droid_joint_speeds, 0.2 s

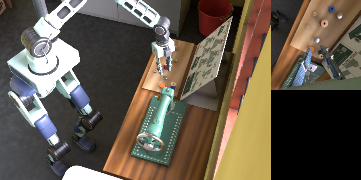R joints -76 55 -44 86 -140 -51 44, 440 422 109, 11 0 -99, 36 93 4, 35. Torso joints 359. Base. Camera 1134 -585 1547, -40 45 -80, 76 65 -2

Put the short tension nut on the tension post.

[0.27, 0.26, 0.13, -0.52, 0.09, -0.52, 0.18, 0.75, 0.000, 0.000, 0.000, 0.00]
